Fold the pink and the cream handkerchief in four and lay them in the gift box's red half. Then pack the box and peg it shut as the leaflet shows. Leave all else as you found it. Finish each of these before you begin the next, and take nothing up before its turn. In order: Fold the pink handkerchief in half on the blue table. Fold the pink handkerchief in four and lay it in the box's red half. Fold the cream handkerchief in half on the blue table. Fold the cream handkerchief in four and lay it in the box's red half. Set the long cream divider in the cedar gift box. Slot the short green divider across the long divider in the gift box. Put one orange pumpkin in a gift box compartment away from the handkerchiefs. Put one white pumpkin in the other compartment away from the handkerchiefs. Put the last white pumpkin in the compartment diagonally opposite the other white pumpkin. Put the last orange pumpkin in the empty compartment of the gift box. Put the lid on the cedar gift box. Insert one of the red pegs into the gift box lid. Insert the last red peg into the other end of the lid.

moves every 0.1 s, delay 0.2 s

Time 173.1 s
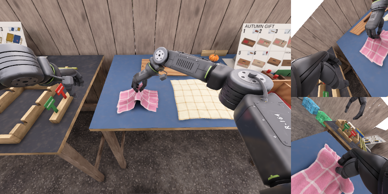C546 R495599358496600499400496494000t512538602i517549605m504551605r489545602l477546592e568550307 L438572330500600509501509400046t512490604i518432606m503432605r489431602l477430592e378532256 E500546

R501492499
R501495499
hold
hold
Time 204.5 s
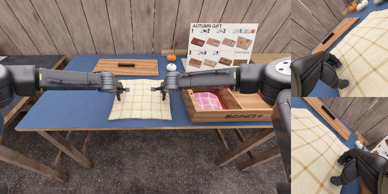C546 R528617369500600503500497600043t512511604i518567605m503567606r489567602l477569592e588545306 L469617369500600503499503400045t512489604i518433606m503432605r489432602l477431592e413543302 E500546

R500503499 L500503499
R500503499
Lt501500500
Rt501500500m500499500r500498500l500498500 Lt501498500i500502500m500502500r500502500l500501500
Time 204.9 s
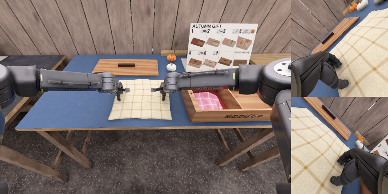C546 R528618369500600503500497600043t512511604i518567605m503567606r489567602l477569592e588545307 L469618369500600503499503400045t512489604i518433606m503432605r489432602l477431592e413544303 E500546

Rt501505500i500497500m500498500r500494500l500494500 Lt501495500i500503500r500506500l500506500
Rt501511499i500494500m500497499 Lt501489499i500506499m500503499r500506500
Rt501517498i500491499m500495499 Lt501483498i500509499m500505499r500505500l500505500
Rt501514498r500497500l500497500 Lr500504500l500504500
R500502500501500500500t501513497i500493498m500494499r500496500l500496500 L500502500501500500500t501486497i500507498m500506499r500504500l500504500
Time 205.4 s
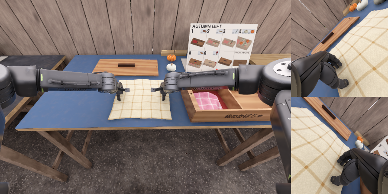C546 R528618370500600503500497600031t513519604i518562605m503564605r489562602l477564592e588545307 L469618369500600503499503400032t513482604i518439605m503436605r489438603l477436592e413544303 E500546

R500502499t500494502i500501501m500499501r500499500l500499500 Lt500506502i500498501m500501501r500500499l500501500
Rt500495502i500501501r500497500l500497500 L500502498501500500500i500497501m500501501r500499500l500499500
R500501498501500500500t500501501i500498501m500500501r500497500l500497500 L500502498501500500500t499509502i500498501m500501501r500500499l499500500
Rt501510497i500492498m500496499r500496500l500496500 L500503498501500500500t500501501i500502500m500501500r500505500l500505500
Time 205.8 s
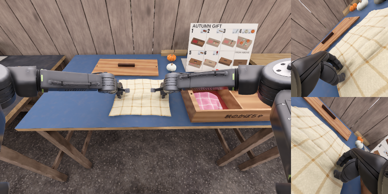C546 R524618368500600504500496600019t513527602i518558605m503560605r489559602l476561592e584545305 L465618367500600504500504400020t513473603i518442605m503440605r489440602l477439592e409544300 E500546

R500503499501500500500t501513496i500491498m500495499r500496500l501497500 L500503499501500500500t500494499i500506499m500502499r500506500
R500503499502500500500m500495499r500497500l501497500 L500503499501500500500t501487497i500509498m500503499
Rt500506498i499496499r500497500l500497500 L500503499502499500500t501486496i499508498m500504499r500503500l500502500
Rm500497500l500497500 Li499506498m500504499r500502500l500502500
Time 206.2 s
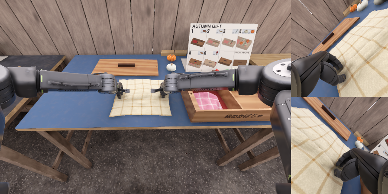C546 R528618370500600505500495600004t514537600i518550603m503557604r489554602l477556592e588546307 L469618369500600505499505400014t513470602i518446604m503442605r489445602l477443592e412544303 E500546

R501502499501500500500t500503499i500497499r500498500 L500501499502500500500t501494498i500504499m500504500r500503500l500503500
R501502499502500500500t500504499i500496499m500497500r500498500l500498500 L500502499502500500500i500504499m500503500l500503500
R501502498502500500500 L500502499502500500500r500502500
R501502498502500500500 L500502498502500500500t500496499m500502500r500502500l500502500
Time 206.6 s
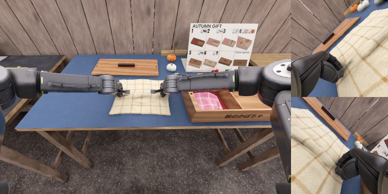C546 R524618368500600507499493600002t514538600i517550603m503555604r489552602l477554592e585546305 L465618367500600507500507400002t514462600i517450603m503446604r489448602l477446592e409545300 E500546

R501502499502500500500t500505499i500495499m500497500r500499500l500499500 L500502498502500500500i500504499m500502500
R501502499502500500500r500499500 L500503498502500500500t500495498m500502500
R501503499502501500500i500494499l500499500 L500503499502500500500i500505499m500502500r500501500l500501500
R501503499503501500500t500505498m500497499r500498500l500498500 L500503499502500500500m500502500r500501500l500501500
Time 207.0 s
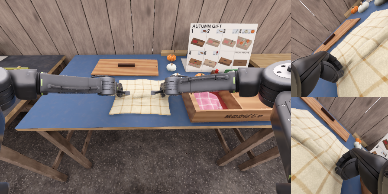C546 R524618367500599510499490599001t514538601i517551604m503554604r489551602l477552592e585547305 L465618367500599511500511401000t514462601i517450604m503447604r490450602l477448592e408546300 E500546

R500502499t500506498i500493498m500497499 L500503499502500500500t500495498
R500502499503500500500r500498500 L500503499503500500500t500494498i500506499m500502500r500501500l500501500
L500503498503500500500r500501500
R501503499502500500500i499492498l500499500 Lm500502500l500501500
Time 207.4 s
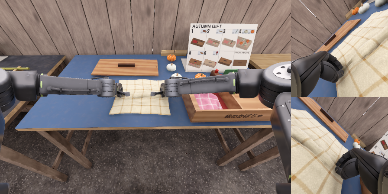C546 R524618368499599513500487599000t514538601i518550604m503552604r489549602l477550592e586547305 L465618368500599514500514401000t514462601i517451604m503448604r490451602l477449592e407547300 E500546

L500504499t501492497i500507498m500502499r500502500l500502500
Rr500499500
Rt501507497m501497499 L500503499m500502500
Rl500499500 Lt500492497
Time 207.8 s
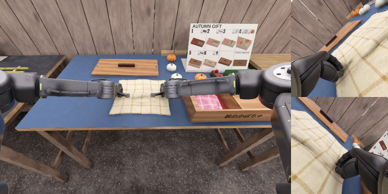C546 R524618368499599515500485599000t514539601i517550605m503552604r489548602l477549592e586548305 L465618367500599516500516401000t514462601i518451604m503450603r490453602l476451592e407547300 E500546

hold
Lr500501500l500501500
Li499508498
Ri500491497 Lm500502499
hold
Lt500491496i499509497
R501502500
hold
R501501500 L500502500
R501499500499500499500 L500499500498500500500
R501495500498500499500 L500495500497500500500
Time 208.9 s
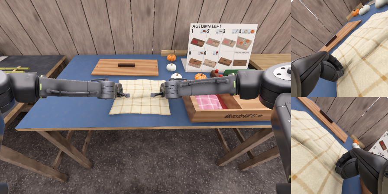C546 R524618368499599515500485599000t514539601i518550605m504552604r489547602l476548592e586548305 L465618367500599516500516401000t514462602i517451605m503451604r490454602l476452592e407547300 E500546

R501491500497500500500 L500491500497500500500r500501500
R500487499496500500500 L500487499496500500500l500501500
R500484499496500500500m500498500 L501485498496500501500
R500484499496500500500 L501484499496500501500
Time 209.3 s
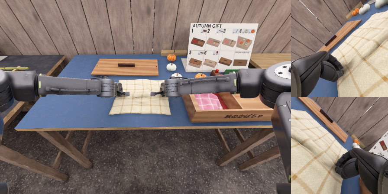C546 R524616367500599512500488599000t514538601i518550605m504551604r489547602l476548592e586546304 L465616367500599512500512401000t514462602i517451605m503451604r490455602l476452592e407545299 E500546

R500485499496500500500t500508497r500499500 L501485500496501500500
R500485500496500500500m500498499 L500485500496501500500
R500485500496500499500 L500485500496500500500
R500486500497500499500i499491497m500497499l500499500 L500486499496500500500e504489500
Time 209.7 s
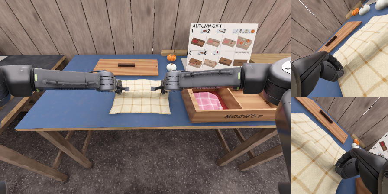C546 R524611367500600507500493600000t514538601i518550605m504550604r489547602l476548592e586542304 L465611367500600507500507400000t514462602i517451605m503451604r490455602l476453592e407542299 E500546

R500487499497500499500e496490500 L500487499497500500500
R500490499 L500490499
R500492499t501509496r500499500 L500492500499500500500
L500495499
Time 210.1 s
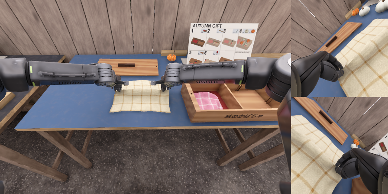C546 R524607367501600504500496600000t514538601i518550605m504550604r489546602l476548592e585539303 L465607367500600504500504400000t514462602i517451605m503452603r490455602l476453592e408538298 E500546

hold
R501499499
hold
hold
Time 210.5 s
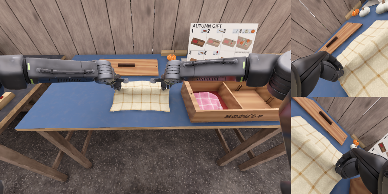C546 R524605367501600503500497600000t514538601i518550605m504550604r489545602l476547592e585538303 L465605367500600503500503400000t514462602i517451605m503452603r490455602l476453592e408537298 E500546

hold
R500498499 L500498499
R500495498 L500496499
R500491497 L500491498
R500488496499500501500 L500488496499500500500
R500484495 L500484495
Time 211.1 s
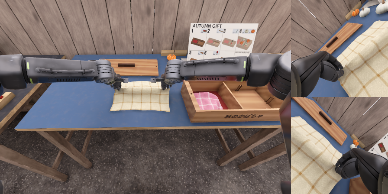C546 R524604367501600503500497600000t514538601i518550605m504550604r489545602l476547592e586538303 L465604367500600503500503400000t514462602i517451605m503452603r490455602l476453592e408537298 E500546

R499481494498500500500 L499482493498500500500
R499480493498500500500 L499480492498500501500
R499479491 L499479491
R499479490498500500500 L499479490498500500500
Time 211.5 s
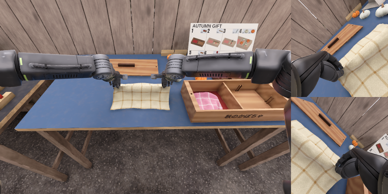C546 R528598367500600501500499600000t514538602i518550605m504550604r489545602l476547592e590535304 L469598367500600501499501400000t514462602i517451605m503452603r490455602l476453592e410534299 E500546

R498480489e501488496 L498479489498500500500
R498480488498500500500e500487496 L497480488
R498480487 L497480488498500500500
R498481486498500500500 L497481487
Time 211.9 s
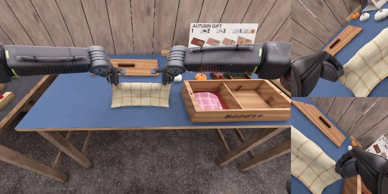C546 R527591364500600499500501600000t514538602i518550605m504550604r489545602l476547592e591531302 L468591364500600499499499400000t514462602i517451605m503452603r490455602l476453592e408531296 E500546

R498482486 L497481486498500500500
R497482486498500501500 L497482485498500500500
R497482485498501501500 L496483485e495490491
R497483485498500500500 L497483485498500500500
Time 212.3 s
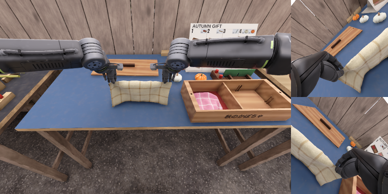C546 R523585357500600497500503600000t514538602i518550605m504550604r489545602l476547592e589528298 L463585357500600497500497400000t514462602i517451605m503452603r490455602l476453592e402528291 E500546

R497485485498500500500 L496484485
R497487486e499489495 L497486486
R498488488e498486494 L497489488
R499491491e497487495 L498492490
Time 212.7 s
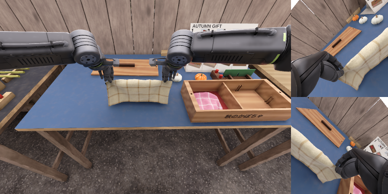C546 R521579352499600495500505600000t514538602i518550605m504550604r489545602l476547592e589524297 L462579352500600495500495400000t514462602i517451605m503452603r490455602l476453592e400525287 E500546

R499494493e497489496 L498494493
hold
L500498498
hold
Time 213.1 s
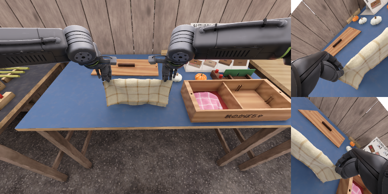C546 R521577350499600495500505600000t514538602i518550605m504550604r489545602l476547592e589520295 L461577350500600495500495400000t514462602i517451605m503452603r490455602l476453592e398524286 E500546

hold
hold
hold
hold
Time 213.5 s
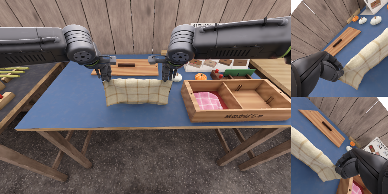C546 R521577350499600495500505600000t514538602i518550605m504550604r489545602l476547592e589520295 L461577350500600495500495400000t514462602i517451605m503452603r490455602l476453592e398524285 E500546

hold
hold
hold
hold
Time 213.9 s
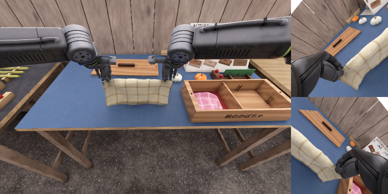C546 R521577350500600495500505600000t514538602i518550605m504550604r489545602l476547592e589520295 L461577350500600495500495400000t514462602i517451605m503452603r490455602l476453592e398524285 E500546

hold
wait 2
R500500500 L500501500
R500501501 L500502501
R501504502 L500505502
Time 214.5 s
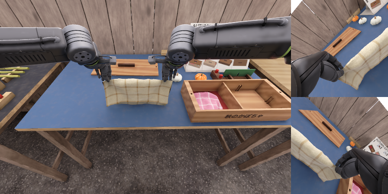C546 R521577350499600495500505600000t514538602i518550605m504550604r489545602l476547592e589520295 L461577350500600495500495400000t514462602i517451605m503452603r490455602l476453592e398524285 E500546

R501507504 L501507504
R501509506 L501509506
R500511509 L500510509
R500511513 L500511513
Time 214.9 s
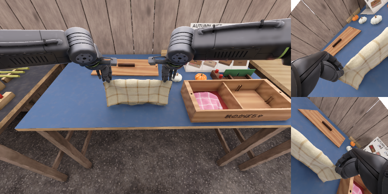C546 R521579352500600495500505600000t514538602i518550605m504550604r489545602l476547592e588521296 L461580351500600495500495400000t514462602i517451605m503452603r490455602l476453592e399525287 E500546

R500511516 L500510516
R501510519 L500510518
R501510520 L500510519
R501511520 L500510520
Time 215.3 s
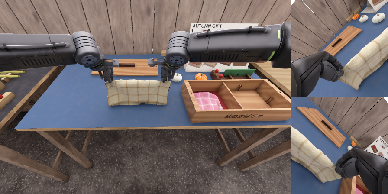C546 R521583357500600495500505600000t514538602i518550605m504550604r489545602l476547592e586524298 L461583357500600495500495400000t514462602i517451605m503452603r490455602l476453592e401527290 E500546

R500511520 L501511521e513505512
R500512520 L501512520
R500512520e487508509 L500513520
R500514519499500500500 L499514519499500500500
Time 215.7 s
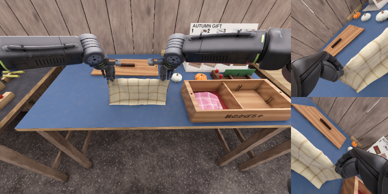C546 R521588366500600494500506600000t514538602i518550605m504550604r489545602l476547592e583528301 L461588365500600495500495400000t514462602i517451605m503452603r490455602l476453592e405529293 E500546

R500514518 L499514518498500500500
R499515517498500500500 L499515517497500500500
R499516517497500500500 L499516517497500500500
R498517517496500500500 L498516517497500500500
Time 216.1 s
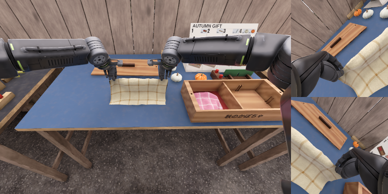C546 R521593372500600492500508600000t514538602i518550605m504550604r489545602l476547592e579531304 L461594372500600491500491400000t514462602i517451605m503452603r490455602l476453592e409533297 E500546

R498517517496500500500 L498518516497500500500
R498517516497500500500 L498517516497500500500
R498517516497500500500 L498517516496500500500
R499517516497500500500 L498517516496500500500
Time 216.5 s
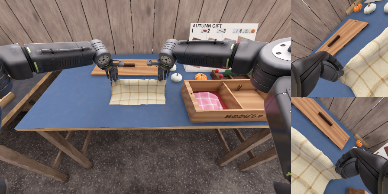C546 R520599378500599487500513599000t514538602i518550605m504550604r489545602l476547592e573537307 L460599377500599488500488401000t514462602i517451605m503452603r490455602l476453592e413537301 E500546

R499518516497500500500 L499517516496500500500
R499518516497500500500 L499517516497500501500
R499517515497501500500 L499517516497500501500
R499516515497500500500 L499516515497500500500
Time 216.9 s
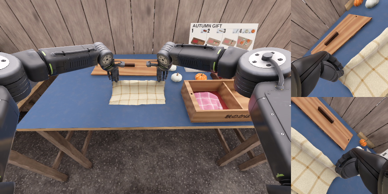C546 R519605384500599483500517599000t514538602i518550605m504550604r489545602l476547592e567543310 L459605383500598482500482402000t513462602i517451605m503452603r490455602l476453592e419543305 E500546

R499515515497500500500 L499515515497500500500
R499514514497500500500 L499514514498500500500
R500512512 L499513512498499500500
R500510509498500500500 L499510510498500500500
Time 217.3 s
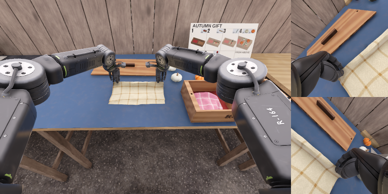C546 R519611389500598478500522598000t514538602i518550605m504550604r489545602l476547592e558551311 L459611389500598478499478402000t513462602i517451605m503452603r490455602l476453592e427549308 E500546

R500508507 L500508507
R500506504 L500505504499500501500
R500504501499500500500 L500504502
hold
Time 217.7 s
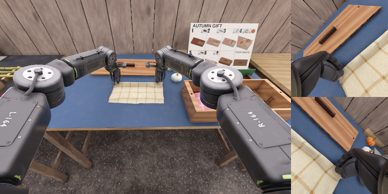C546 R518614393500597476500524597000t514538602i518550605m504550604r489545602l476547592e549556311 L459615392500597476500476403000t513462602i517451605m503452603r490455602l476453592e433554310 E500546

R501500498500500499500
hold
hold
hold
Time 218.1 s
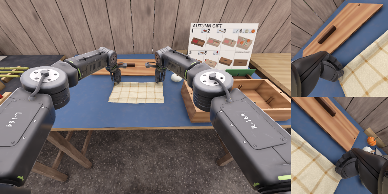C546 R519615393500597476500524597000t514538602i518550605m504550604r489545602l476547592e546557311 L459615393499597475500475403000t513462602i517451605m503452603r490455602l476453592e435554310 E500546

hold
hold
R501499496 L500499497
R501499495
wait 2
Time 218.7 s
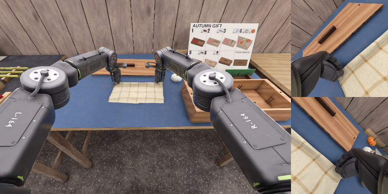C546 R519615393501597476500524597000t514538602i518550605m504550604r489545602l476547592e547557311 L459615393499597475500475403000t513462602i517451605m503452603r490455602l476453592e434554310 E500546

hold
hold
R501499498502500500500t500507497r500501500 L500499498502500500500t501492497i500508497m500501500r500499500l500499500
R501499499505500501500t499500500i500496499m499500500r500504500l500503500 L500499499505500499500t501500500i500503499m500499501r500496500l500496500
R501499499506500501500t499490502i500502500m500503501r500508500l500506500 L500499500506500499500t499510502i500497500m500495501r500492500l499493500
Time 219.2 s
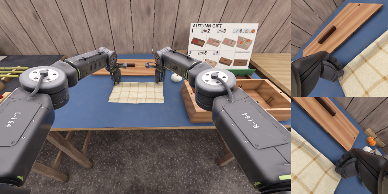C546 R519615393500597476500524597000t514538602i518550605m504550604r489545602l476547592e548556311 L459615393499597476500476403000t513462602i517451605m503452603r490455602l476453592e434554310 E500546

R501499499507500501500t499488503m500503501l501506500 L501499500507500500500t499512502m500496501l501494500
R500499499506500500500t499485503i500507501m500506501r500507500l501507500 L501499500507500500500t499515503i500492501m500494501r500493500l501493500e493496499
R501499500506500500500t500493501i500503500m500502500r500502500l500504500 L501499500507500500500t500507502i500496501m500498501r500497500l501496500
R500499500507500500500t500493500i500505500m500505500r500505500l500506500 L500499500507500499500t500506500i500495500m500495500r500495500l500494500
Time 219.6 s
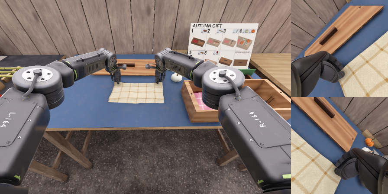C546 R519615394500599484500516599013t513527604i518552605m504553605r489553602l477554592e554554312 L459615394500599484500484401013t513473604i517448605m503447605r490447602l477446592e430553309 E500546

R501499500507500501500t500499500i500501500m500501500r500501500l500502500 L500500500506500499500t500502500i500499500m500498500r500498500l500498500
R500499500505500501500t500495500i500505500m500505500r500505500l500505500 L500499500505500500500t500505500i500496500m500495500r500495500l500495500
R501499500504500500500t500498500i500503500m500502500r500502500l500502500 L501499500504500500500t500502500i500498500m500498500r500498500l500498500
R501499501502500500500t500495500i500505500m500505500r500505500l500505500 L500499501t500505500i500495500m500495500r500495500l500495500
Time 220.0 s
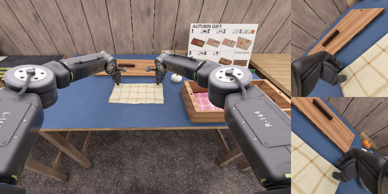C546 R519616395500600491500509600021t513522604i518556605m504556605r489557602l477558592e558554311 L459616394500600490500490400022t513478604i517444605m503444605r490443602l477441592e427552308 E500546

R500499501t500498500i500502500m500502500r500502500l500502500 L500499501t500502500i500498500m500499500r500499500l500499500
R500500501t500495500i500504500m500505500r500505500l500505500 L500499501t500505500i500495500m500495500r500495500l500495500
R500500501t500498500i500502500m500502500r500502500l500502500 L500499501t500502500i500498500m500498500r500498500l500498500
R501498500t500496500i500504500m500504500r500504500l500504500 L500497500t500503500i500497500m500496500r500497500l500497500
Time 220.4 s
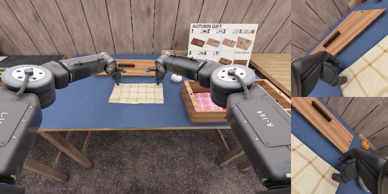C546 R519616396500600493500507600029t513519604i518560605m503560605r489561602l477563592e557554312 L459616395500600493500493400030t512482605i517440605m503440605r489439602l477438592e427552308 E500546

R500496499i500502500m500502500r500502500l500502500 L501495499m500498500
R501493498t500497500i500503500m500502500r500503500l500502500 L501490498501500500500t500502500l500498500
R501491498m500502500l500502500 L500486498i500499500m500499500r500499500
R501488498t500498500i500502500r500502500 L499482497501500500500r500499500
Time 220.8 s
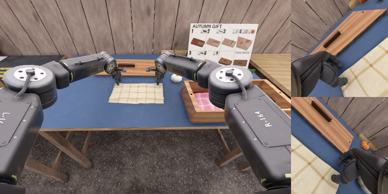C546 R519615396500600493500507600037t512515604i518564605m503564605r489565602l477567592e557554311 L459615396500600493500493400036t512485605i517436605m503436605r489436602l477434592e427552308 E500546

R500486497t500498500i500502500m500502500r500502500l500502500 L498478496501500500500t500501500i500499500r500499500
R499483497500499500500t500498500e499490500 L497475495502500500500e494485497
R499481497500497500500t500498500i500502500m500502500r500502500l500502500 L495472493t500501500i500499500m500499500r500499500l500499500e491482495
R499479496501492500500 L492471491502500500500
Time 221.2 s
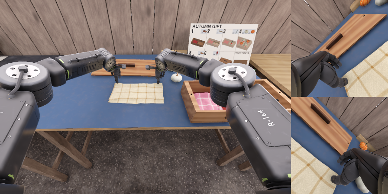C546 R519612396500600493500507600041t512513604i518566605m503566605r489567602l477568592e558551311 L458609395500600494500494400038t512486605i517436605m503435605r489435602l477433592e424548307 E500546

R498478495501486501500t500498500i500502500m500502500r500502500l500502500 L490470488502500500500t500501500r500499500
R497479494501482501500 L486471486
R497479493501480501500t500498500i500502500m500502500r500502500l500502500 L484474483502500500500i500499500r500499500l500499500
R495480492502480501500 L482477481502500500500
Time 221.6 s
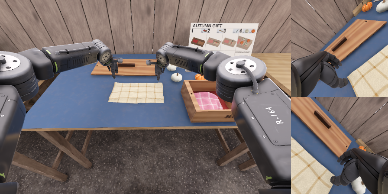C546 R518603395500600494486506599045t512511604i518569605m503569605r489569602l476571592e562547311 L455597392500600498500498400040t512486605i517435605m503434605r489434602l477433592e418540304 E500546

R494480490502480502500t500498500i500502500m500502500r500502500 L481479479502499500500t500501500m500499500
R492483488501480502500 L479482478502499500500
R490486486501480502500t500498500i500502500m500502500l500501500 L478485477i500499500r500499500e475490481
R489490484501480501500r500501500 L477488476502500500500e475491480
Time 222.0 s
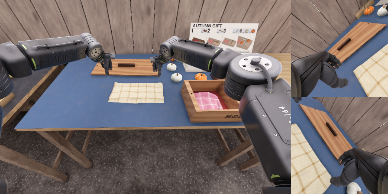C546 R516597393500600496465504594049t512509604i518570605m503570605r489571602l476572592e567545310 L449591386500600500501500400041t512487605i517434605m503434605r489434602l477432592e408535297 E500546

R487493483501481501500t501498500m500502500r500502500l501502500 L477488476t501501500l500499500
R486495483501481501500i500501500m500501500 L478489475502500500500
R486497483501480501500t500498500i500502500m500502500r500502500l500502500e502505500 L478489475i500499500m500499500
R485498484501480502500m500501500e500505500 L478490475502500500500t500501500
